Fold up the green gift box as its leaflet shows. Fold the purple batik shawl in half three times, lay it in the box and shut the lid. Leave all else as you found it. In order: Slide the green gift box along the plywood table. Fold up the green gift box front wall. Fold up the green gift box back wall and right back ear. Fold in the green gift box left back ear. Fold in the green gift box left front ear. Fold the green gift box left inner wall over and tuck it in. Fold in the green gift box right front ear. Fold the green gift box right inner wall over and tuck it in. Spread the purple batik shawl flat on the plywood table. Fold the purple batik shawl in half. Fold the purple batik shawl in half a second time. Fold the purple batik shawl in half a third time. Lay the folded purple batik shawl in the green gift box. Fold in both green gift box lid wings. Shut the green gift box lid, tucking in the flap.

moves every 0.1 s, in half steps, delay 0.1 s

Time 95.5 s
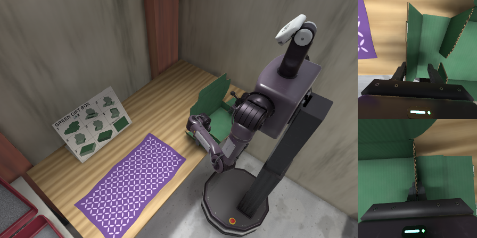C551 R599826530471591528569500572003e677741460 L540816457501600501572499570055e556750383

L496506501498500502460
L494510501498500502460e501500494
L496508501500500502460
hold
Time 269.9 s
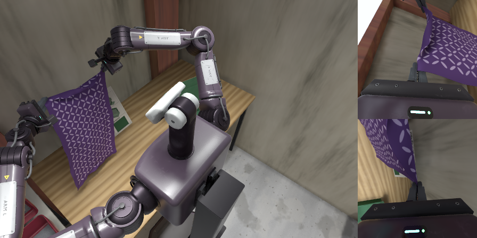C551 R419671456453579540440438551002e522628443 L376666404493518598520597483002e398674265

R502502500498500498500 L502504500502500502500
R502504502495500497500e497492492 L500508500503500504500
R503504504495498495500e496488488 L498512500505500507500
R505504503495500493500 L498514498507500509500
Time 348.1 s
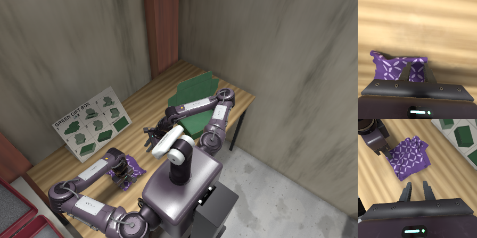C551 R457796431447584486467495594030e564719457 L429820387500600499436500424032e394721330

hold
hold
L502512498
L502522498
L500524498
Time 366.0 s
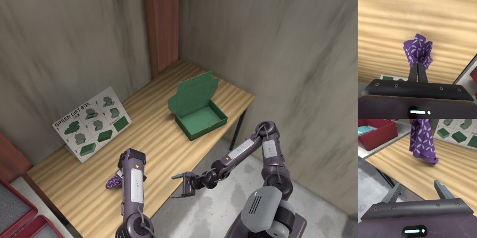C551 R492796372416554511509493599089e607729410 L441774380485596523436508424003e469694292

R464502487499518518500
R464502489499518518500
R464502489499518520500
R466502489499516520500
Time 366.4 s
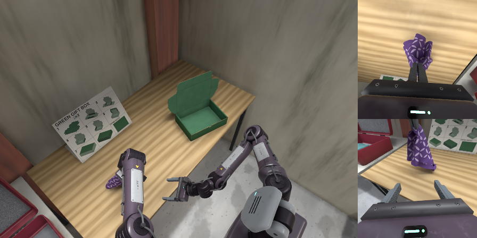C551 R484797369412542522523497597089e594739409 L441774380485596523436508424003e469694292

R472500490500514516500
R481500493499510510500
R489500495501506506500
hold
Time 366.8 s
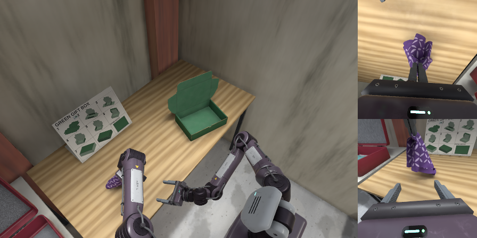C551 R479797368411535529531500595089e585745406 L441774380485596523436508424003e469694292

hold
hold
R495494497500500502480
R490484497501502504500e488494500
R484476498501504504500e484492500
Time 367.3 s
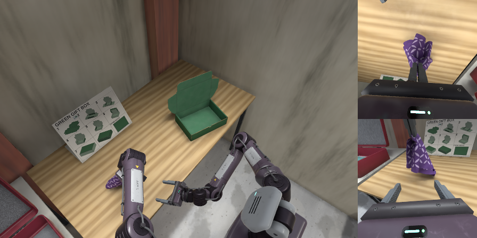C551 R478795368411533530531500595089e583745406 L441774380485596523436508424003e469694292

R478470499501504506500e480494499
R472466500503504506500
R470468502503506506500
R470470502503506506500
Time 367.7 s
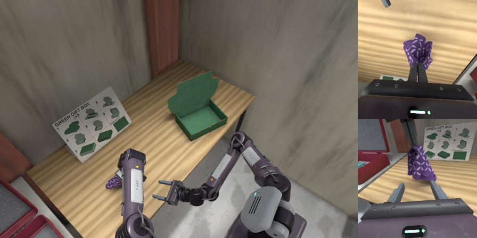C551 R472789368410530533535500594069e579744405 L441774380485596523436508424003e469695292

R468474504503506506500
R466476505503506506500
R467478507503508506500
R465482507501508506500
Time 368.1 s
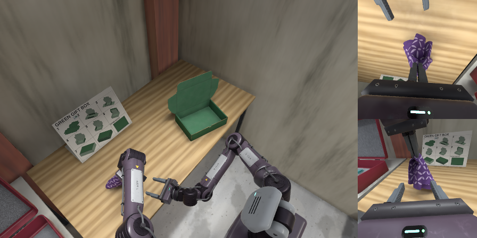C551 R466783369411526537539500592069e575744404 L441774380485596523436508424003e469695292

R463484509501508506500e468500488
R463488511503508504500
R463488511503508504500
R465492511503508504500
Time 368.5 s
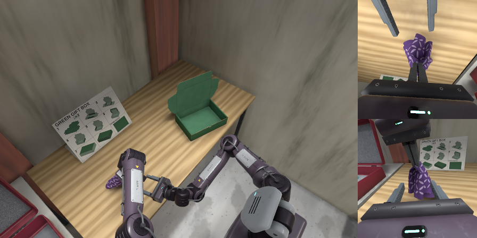C551 R457779372412522543544500590069e568744401 L440774380485596523436508424003e469695292

R464494515503506504500
R464498517503504504500
R466502519
R466504519500502502500
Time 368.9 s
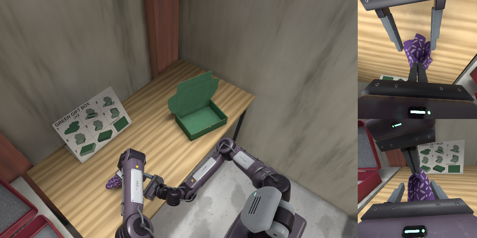C551 R449778375414518548549500587069e563747398 L440774380485596523436508424003e469695292

R468504519500502502500e486506490
R474506516
R481506511
hold
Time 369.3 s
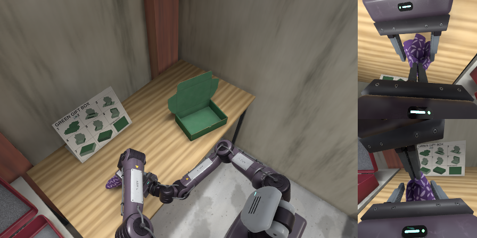C551 R441779379415517549550500587069e561749396 L440774380485596523436508424003e469694292

R500500500
hold
hold
R502502498500500500460
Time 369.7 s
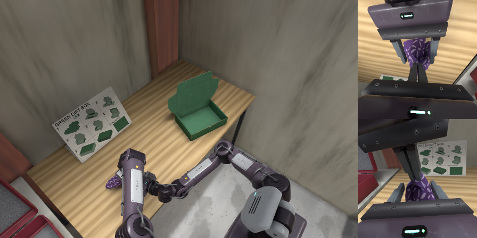C551 R440779380415518549550501587069e561749396 L441774380485596523436508424003e469694292

R502500498500500500460
R502500498500500500460
R502500500500500500462
hold
hold
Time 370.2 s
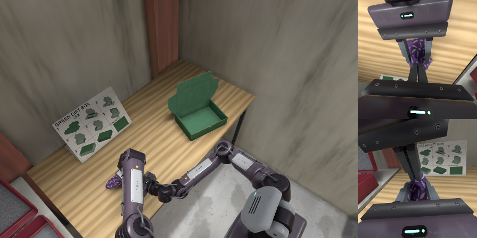C551 R440779380415518549550501587035e561749396 L440774380485596523436508424003e469694292

hold
hold
hold
hold
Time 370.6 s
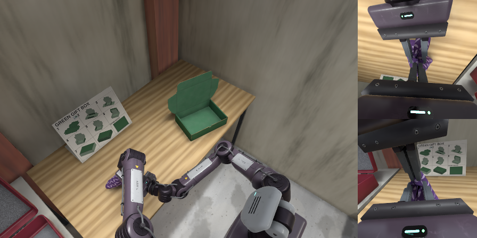C551 R440779380415518549550501587026e561749396 L441774380485596523436508424003e469694292

hold
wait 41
R502506498
R502510498
R502516498502500502500
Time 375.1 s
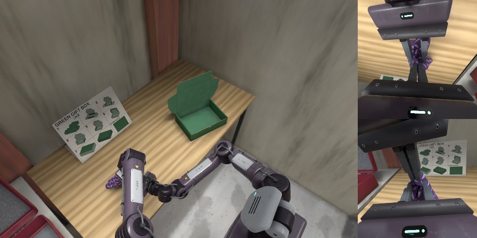C551 R440780380415518549550501587026e561749396 L440774380485596523436508424003e469694292

R502522500
R502524500500502500500
R502524500
R500524498
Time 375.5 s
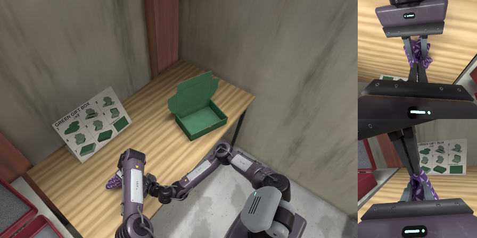C551 R440784381415517550550500586026e560751394 L440774380485596523436508424003e469694292

R500524498502500500500
R502522500
R502522500e495504495
R502524498e495502495
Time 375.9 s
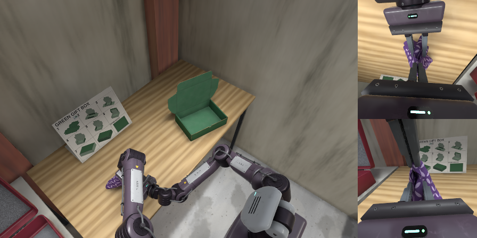C551 R440789381415517550551500586026e559753393 L440774380485596523436508424003e469694292

R500522498
R500524500
R502524500
R502524500
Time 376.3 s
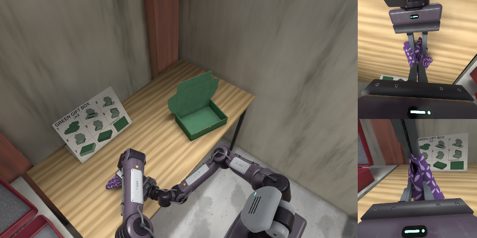C551 R440794381415517550551500586026e558754391 L440774380485596523436508424003e469694292

R500522500
R500522500
R500522498
R500518500
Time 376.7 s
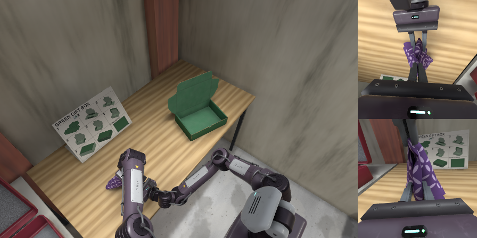C551 R439799381415517550551500586026e557756389 L440774380485596523436508424003e469694292

R500512500
R502508500
hold
hold
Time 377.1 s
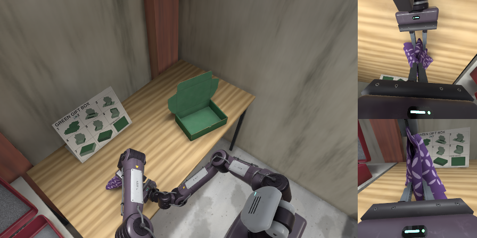C551 R439802381415517550551500586026e557758388 L440774380485596523436508424003e469694292

hold
R498500500500500500494
R496500501
R494502503500500500494
R491502505
